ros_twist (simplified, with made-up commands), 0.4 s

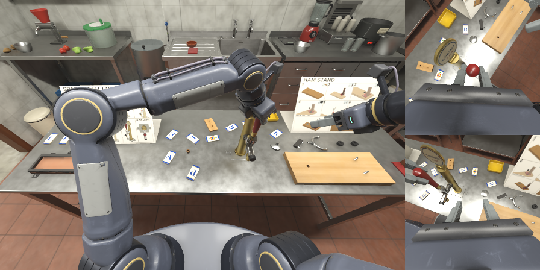R 388 -366 333, 57 24 -79, 39 -92 0, 50. L 430 -192 310, 27 -45 -85, -87 -49 -1, 28. Base. Head 0 49. Camera 48 -1 658, 66 0 -75, 0 -100 0

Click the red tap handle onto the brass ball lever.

right_twist: {linear: {x: -0.001, y: 0.001, z: 0.001}, angular: {x: 0.00, y: 0.00, z: 0.00}}
right_gripper: {position: 0.050}
left_twist: {linear: {x: -0.001, y: 0.000, z: 0.009}, angular: {x: -0.03, y: -0.02, z: 0.01}}
left_gripper: {position: 0.000}
cmd_vel: {linear: {x: 0.000, y: 0.000}, angular: {z: 0.000}}
head: {pan: 0.00, tilt: 0.00}
